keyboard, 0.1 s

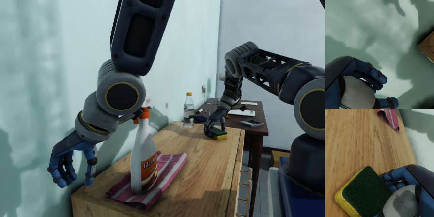R 264 327 923, 0 100 -1, -89 0 -46, 80, tips 13 -7 104, 18 85 105, 4 86 106, -11 86 102. L -165 220 352, 0 100 0, 96 0 -27, 25, tips 12 -20 105, 17 -58 105, 3 -58 105, -11 -58 102. Camera 352, 0 22 98, 100 0 0

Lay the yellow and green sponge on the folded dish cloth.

R> f1 L> x1
